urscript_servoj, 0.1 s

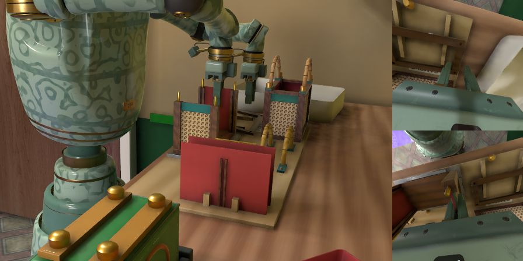R joints 102 -13 -106 87 -110 87 -111, 358 131 107, -1 0 -100, -6 100 0, 3. L joints 27 68 -28 119 106 -115 78, 383 372 70, -1 0 -100, -5 100 0, 30. Torso joints 309. Base. Camera 753 -988 406, -36 88 -31, 92 39 3
servoj([1.7747, -0.2220, -1.8571, 1.5118, -1.9263, 1.5199, -1.9340]) # right
rq_move(248) # right
servoj([0.4670, 1.1791, -0.4828, 2.0758, 1.8532, -2.0079, 1.3621]) # left
rq_move(185) # left
set_torso([0.309])
set_base([0.000, 0.000, 0.0000])

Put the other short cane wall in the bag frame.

servoj([1.7621, -0.2229, -1.8683, 1.5063, -1.9325, 1.5077, -1.9318]) # right
rq_move(255) # right
servoj([0.4689, 1.1768, -0.4835, 2.0717, 1.8534, -2.0093, 1.3602]) # left
set_base([0.000, 0.000, -0.0002])
